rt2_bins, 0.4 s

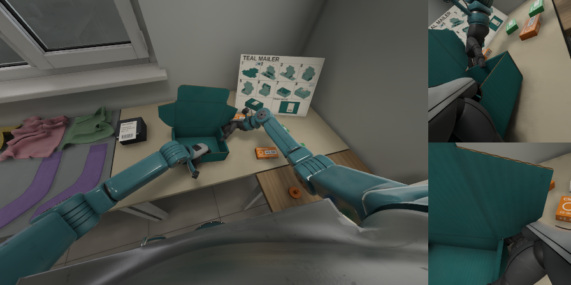R 533 -137 59, -26 85 -45, 88 3 -47, 54, tips 12 3 126, 15 101 125, 6 43 75. L 432 -28 27, 0 -1 -100, -68 73 -1, 72, tips 15 11 123, 17 -107 123, 6 -43 74. Base. Head -13 56. Camera 123 -15 616, 55 -12 -83, -22 -98 0

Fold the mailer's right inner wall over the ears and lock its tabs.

0 100 119 130 99 100 168 88 134 122 128 128 128 128 128 129 127 127 132 177 130 130 131 71 128 128 128 128 124 127 128 128 128 128 128 128 128 128
